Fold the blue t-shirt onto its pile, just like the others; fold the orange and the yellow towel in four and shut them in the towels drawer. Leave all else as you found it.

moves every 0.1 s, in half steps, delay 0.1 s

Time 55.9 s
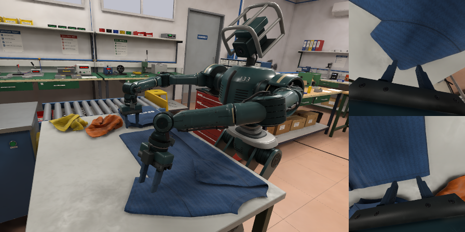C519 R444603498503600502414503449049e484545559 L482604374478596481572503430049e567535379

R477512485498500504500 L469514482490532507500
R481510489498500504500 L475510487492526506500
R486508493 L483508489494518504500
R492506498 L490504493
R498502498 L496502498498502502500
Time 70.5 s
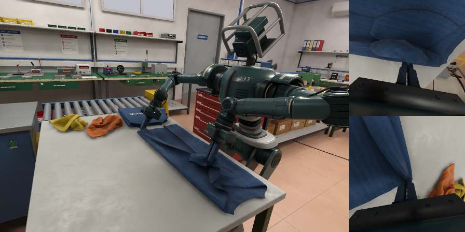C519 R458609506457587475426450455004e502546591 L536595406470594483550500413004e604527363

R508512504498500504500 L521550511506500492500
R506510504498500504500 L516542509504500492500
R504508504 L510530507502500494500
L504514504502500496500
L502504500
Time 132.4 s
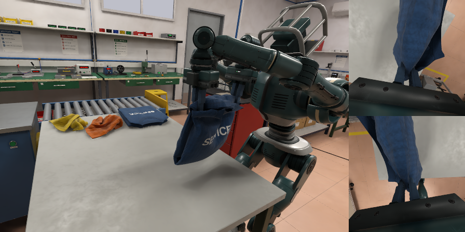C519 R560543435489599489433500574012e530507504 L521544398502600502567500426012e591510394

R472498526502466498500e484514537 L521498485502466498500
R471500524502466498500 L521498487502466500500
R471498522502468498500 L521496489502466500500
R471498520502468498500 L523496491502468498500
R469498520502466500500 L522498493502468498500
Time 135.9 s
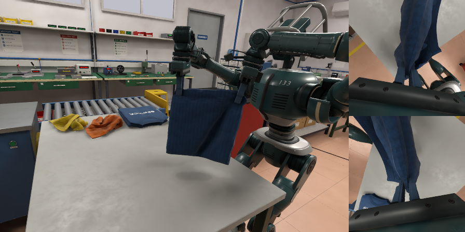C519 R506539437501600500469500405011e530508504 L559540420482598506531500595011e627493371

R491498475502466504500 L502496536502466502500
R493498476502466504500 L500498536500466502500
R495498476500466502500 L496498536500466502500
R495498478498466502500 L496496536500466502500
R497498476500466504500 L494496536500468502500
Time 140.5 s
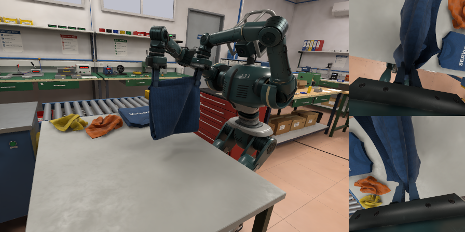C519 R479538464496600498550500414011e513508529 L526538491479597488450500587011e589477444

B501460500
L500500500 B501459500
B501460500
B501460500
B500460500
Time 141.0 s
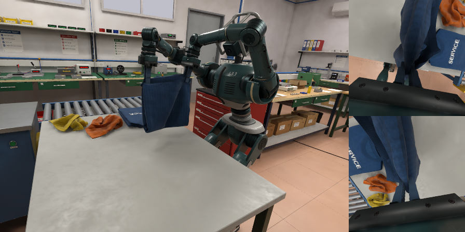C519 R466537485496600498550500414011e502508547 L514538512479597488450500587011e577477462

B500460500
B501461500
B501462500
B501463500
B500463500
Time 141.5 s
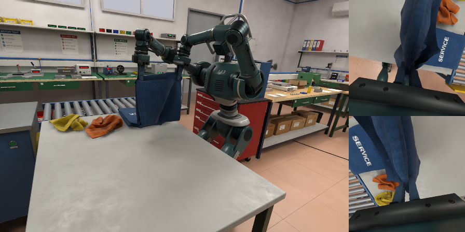C519 R455538502496600498550500414011e491508565 L503538530479597488450500587011e566477481

B500465500
B501466501
B501468501
B501470500
B500472499
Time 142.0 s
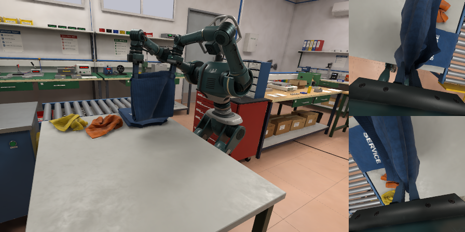C519 R447538517496600498550500414011e481508581 L494538544479597488450500586011e557477497

B500473500
B500475500
B501477500
B501479500
B500481500
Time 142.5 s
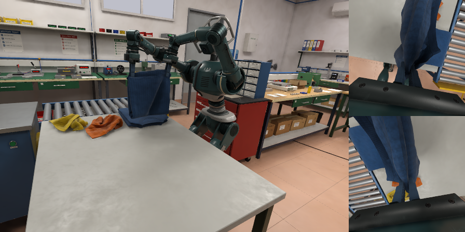C519 R439538530496600498550500414011e474508593 L486538557479597488450500587011e549477509

B500484500
B500487500
B500489500
B500491500
B500494500
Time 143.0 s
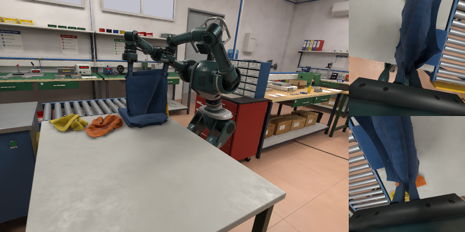C519 R435538536496600498550500414011e469508600 L482538564479597488450500587011e545477516

B500497500
hold
hold
hold
hold
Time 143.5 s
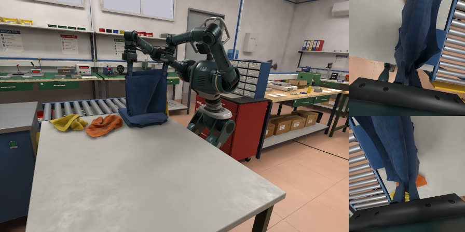C519 R434538537496600498550500414011e468508602 L482538565479597488450500587011e544477517

R500500500 L500500500
hold
hold
hold
hold
hold
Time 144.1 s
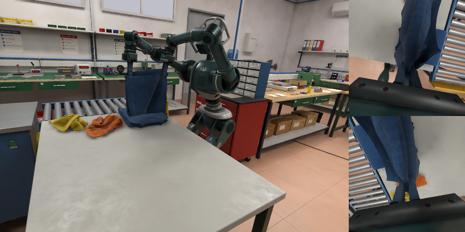C519 R434538537496600498550500414011e468508602 L482538565479597488450500587011e544477517

hold
hold
hold
hold
R495500510502498502500 L495500512504500502500
R489500523506498504500 L489500523506500504500
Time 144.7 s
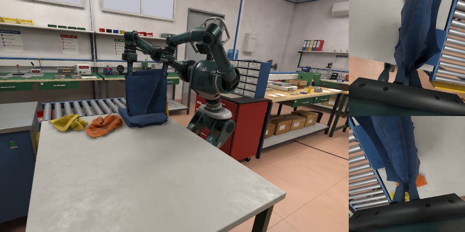C519 R434538537496600498550500414011e468508602 L482539565479597488450500587011e544477517

R480502537510500507500 L482502537510498505500
R475504545514500509500 L477504547514498507500
R473504549514498509500 L475504551516498509500
R473502551514498509500 L475502551516498509500
R473502551515498511500 L475502551516500509500
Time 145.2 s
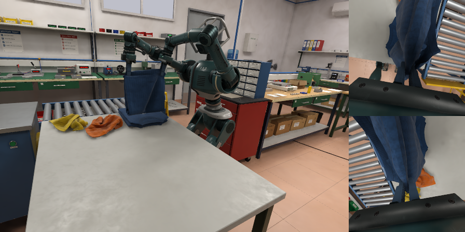C519 R429538547490599507550511414011e464507608 L477539575474596497450489586011e540478520

R475502551515498511500 L473502551516500509500
R475502549514498509500 L475504551516500509500
R473502551514500509500e492484528 L475504551514500509500
R473502551516500509500e501476526 L475502551514500509500
R475502551516498509500e499478526 L475502551516498509500
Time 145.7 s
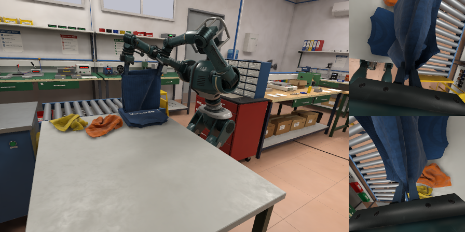C519 R422539561481596519549526417011e461505617 L469540588467594510452474584011e535480525

R475504549514498509500e496486528 L475502551516498509500
R473504551513500511500e494490528 L473504551516500509500
R473502551515500511500e497488524 L473504551516500509500
R473500551516498509500e499484522 L475502551516500509500
R475502549514498509500e499486524 L475502551515500511500
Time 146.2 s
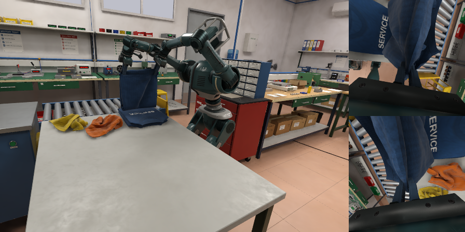C519 R415540574473591532546541421011e460501625 L462541602460589521454460579010e530483531

R475502549514500509500 L477502549516500509500
R480502539512500509500 L480502541514500507500
R484502527510500507500 L484500529510500507500
R493500514 L493502516
hold
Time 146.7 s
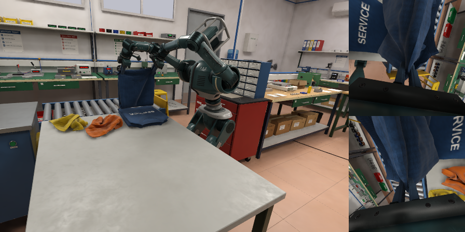C519 R410541585468585541543552426011e460499630 L457542613454583531457449574010e526486537

hold
hold
hold
hold
hold
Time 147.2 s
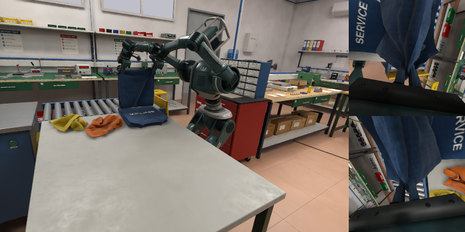C519 R409541586467585542543553427011e460499631 L456542614453583532457448574010e526486537

hold
hold
hold
hold
hold
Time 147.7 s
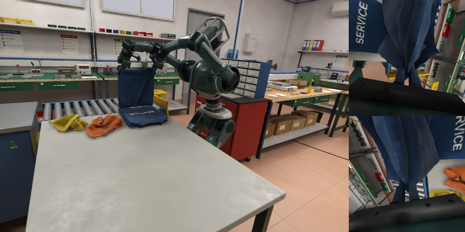C519 R410541586467585542543553427011e460499631 L456542614453583532457448574010e526486537

hold
hold
hold
hold
hold
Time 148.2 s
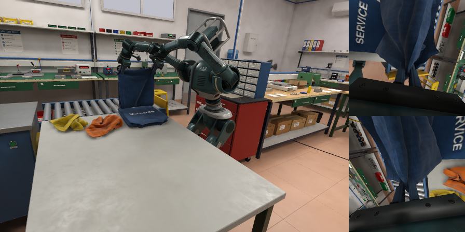C519 R410541586467585542543553427011e460499631 L456542614453583532457448574010e526486537

hold
hold
hold
hold
hold
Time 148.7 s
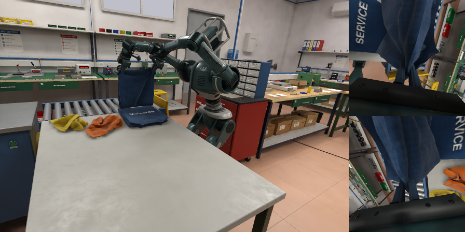C519 R410541586467585542543553427011e460499631 L456542614453583532457448574010e526486537

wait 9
L500498500
hold
hold
hold
hold
hold
hold
Le489516487
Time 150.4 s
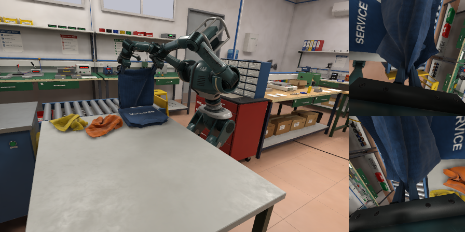C519 R410541586467585542543553427011e460499631 L456542614453583532457448574010e526486537

Le479530477
Le475538477
R496500502 L500498504e477536483
R491500514504498502500 L493498514504500502500e482526499
R484500527506498502500 L484500527506498502500
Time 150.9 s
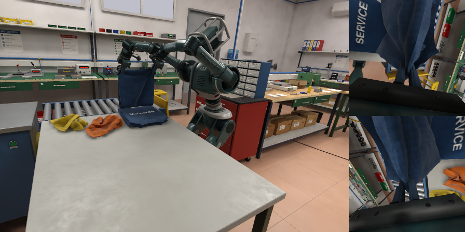C519 R409541586467585542543553427011e460499631 L456542614453583532457448574010e521493533

R476500539508500504500 L478502539508500504500
R471500544508500506500 L475500547510500507500
R474502543510500507500 L476502543510500507500
R478504537510500505500 L478502537510500507500
R482504527510500505500 L484504529510500505500
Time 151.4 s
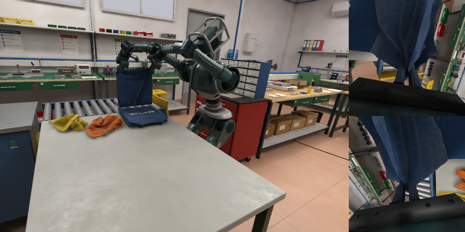C519 R404541595464581546541558430011e458500636 L451542622451579536459442570010e517497540

R487506519510498507500 L489504523512500505500
R493510512508498506500 L493508514510500505500
R496516506506500504500 L498516506506500504500
R498528500504500502500 L500526500
R502534494 L504532494
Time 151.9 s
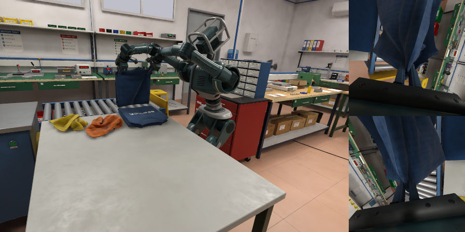C519 R401543601461576552539565434011e458501638 L448544629448574542461435565010e516499542

R509524486 L509524486
R513510479500500500500 L515510477
R520502467498500500500 L520502467
R522502461 L522502461500500498500
R522502461 L524502461498500498500
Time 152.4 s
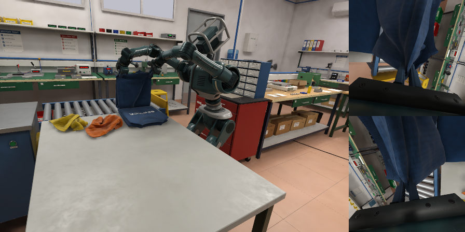C519 R403549596461576552538565435011e457503635 L450550624447573542461435565010e517499537

R520504461498498498500 L522504463
R520506465 L522506467498500500500
R520508467498500500500 L520506467498500498500
R518508467 L520508467
R518508467498500500500 L520510467498500498500
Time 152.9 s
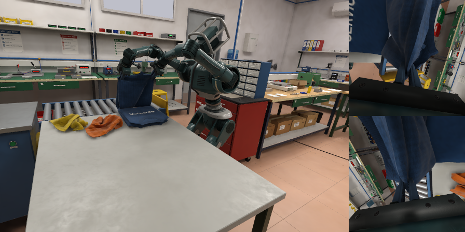C519 R409551587462577551539563434011e458503628 L456551614448575541461436566010e520496527

R520510467 L520510469
R518510469 L520510471
R513508475498500500500 L515508475
R509506482 L511506483498500500500
R504504492 L506502492
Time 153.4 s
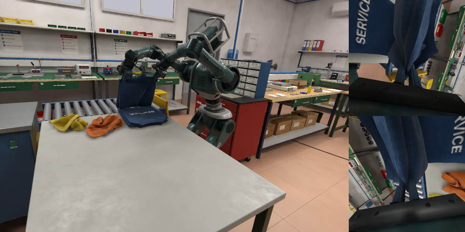C519 R414553578462578550540562432011e459505621 L461554606448576540460437567010e524495520

hold
hold
hold
hold
L500500500
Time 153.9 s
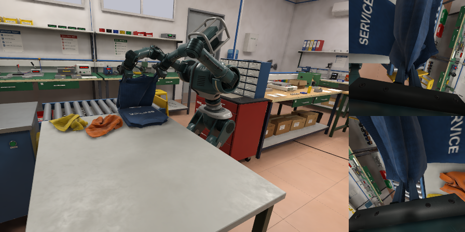C519 R414554577462578549540562432011e459505621 L462554605449576539460438568010e524495519

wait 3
R500500498
R505500490500498500500 L506500492
R511502483e507496482 L511502483
R518506471500498502500 L518506471
R522510463 L522510465
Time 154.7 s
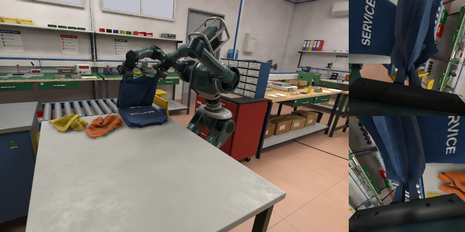C519 R415554576462579549540562432011e460505619 L462555603449576539460438568010e525495518

R522514461500496502500 L522512463500498500500
R522514463 L522514463e524494471
R520516465498498502500 L522516465e522494473
R520518465 L522520465
R520522467 L520522465498500500500
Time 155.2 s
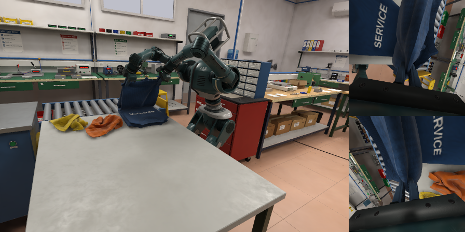C519 R421557566461579548541561432011e463507611 L468558594448576539460438567010e530494510

R520526467 L520526467
R518528467 L520528469
R518530469498498500500 L520530469
R516532473 L518530471
R515534475 L515532475498500498500e509510482
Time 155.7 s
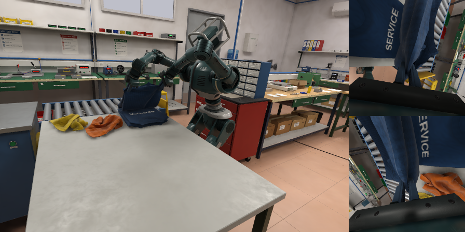C519 R427565556461579547541561432011e465512604 L474566584448577538460439568010e534496502

R513536477500500500500 L515534477e507512486
R513536477498500500500 L513536479e503516484
R513538479 L513538479e501522482
R511540481 L513540481498500500500
R509542482 L513542483
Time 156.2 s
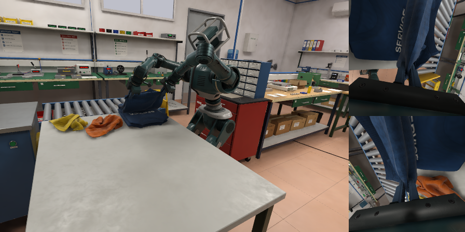C519 R431575550461580546541560431011e468518598 L477576578449578537459440569010e535501497

R509542484498500500500 L509542484
R509542486 L509542488500500498500e493530490
R507544490498498498500 L509542490e492528494
R504544492 L506544492498500500500e490534491
R504544492498500500500 L504544492e490538491
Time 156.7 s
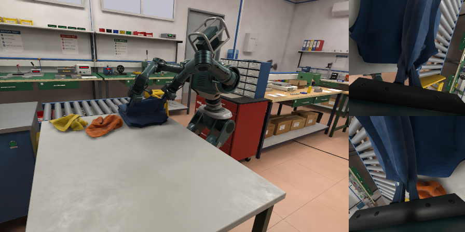C519 R433587547462581545542558430011e469525594 L480588574450578536459441570010e534509494

R504536494 L504536494
R502526496 L502524496
R500514498 L500512498
L500504500
hold
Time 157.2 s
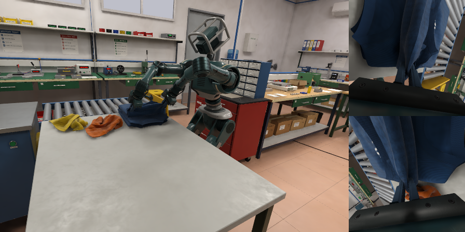C519 R434594545462581544542558430011e470531592 L480595573449579535459442570010e532516492

L502500502500500498500
hold
L500500500500500500500
hold
hold
hold
